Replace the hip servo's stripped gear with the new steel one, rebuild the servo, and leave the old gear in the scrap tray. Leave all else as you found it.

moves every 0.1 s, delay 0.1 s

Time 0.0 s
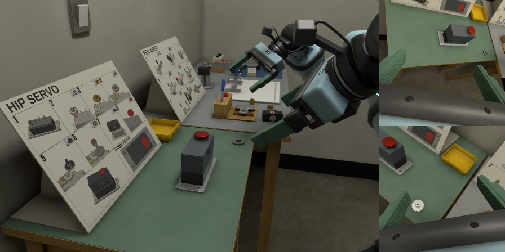C522 R541562499420557480455465582110e632584542 L534547371450565557555473579110e568560280

hold
B499502499
B497508496
B494516492
B492523488
B490528486
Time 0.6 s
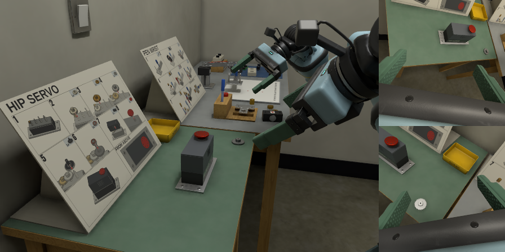C522 R545562495420557482457466583110e636584536 L535547368451565558557473578110e567560276

B489532484
B488533483
B488532483
B489529485
B491525487
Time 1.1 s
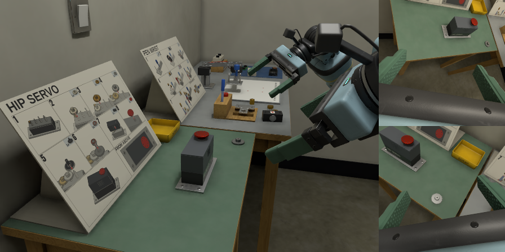C522 R556562483419557487462465586110e649584519 L538547357455565561562473574110e564560264

B494518490
B496511494
hold
hold
hold
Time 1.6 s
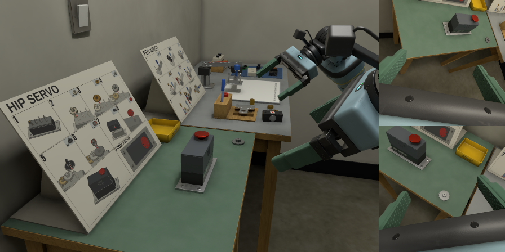C522 R559562480418557488464465586110e653584514 L538547354456565562563473573110e563560260

hold
hold
hold
hold
R494502497499501500500
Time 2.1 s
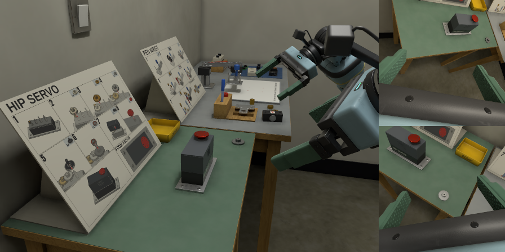C522 R559562480418557488464465586110e653584514 L538547354456565562563473573110e563560260

R488503492498502499500
R481504488497503499500e491473512
R477505485496504499500e491459516
R476506483495505498488e489447517
R479505486495504498500
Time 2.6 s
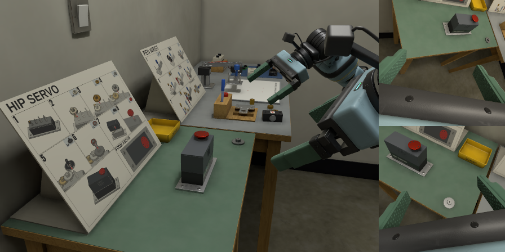C522 R549565473419558490468472591103e648567520 L538547354456565562563473573110e563560260

R483504490496503499500
R484504490497503500500
R484504489497503500500
R484504489497502499500
R481505487497503498484
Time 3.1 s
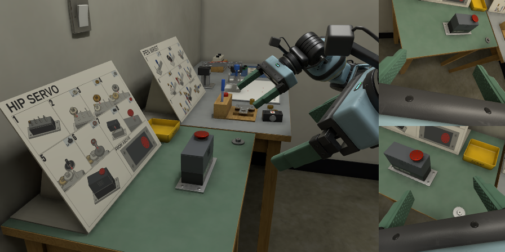C522 R540567468420559491473478594098e635570519 L538547354456565562563473573110e563560260

R470507480495505498500
R459509473493507498479
R454511470492508497500
R455510470492508497500
R459509472492508498500
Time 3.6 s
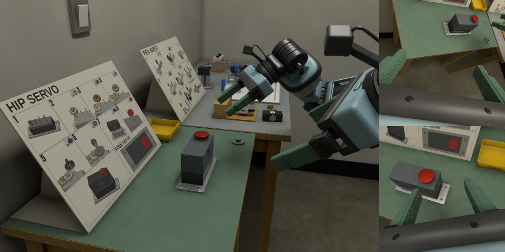C522 R519571454422562492484492598070e606583504 L538547354456565562563473573110e563560260

R465508476493507498500
R474506483495505499500
R484504490497503500500
hold
hold
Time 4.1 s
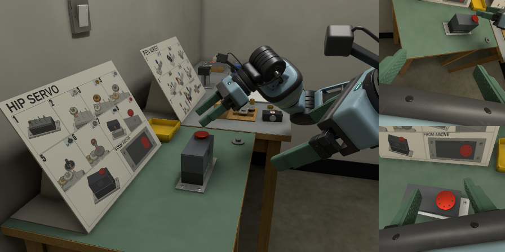C522 R507574446423563493492500600070e595585493 L538547354456565562563473573110e563560260

R500500501500500500500
hold
hold
R500506499
R500512499500500500497
